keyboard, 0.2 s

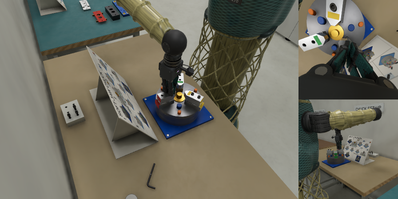R 88 666 622, 0 100 -1, -63 0 -78, 3. Base. Camera 832, 1 76 65, 100 -1 0

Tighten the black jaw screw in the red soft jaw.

> e22 x3
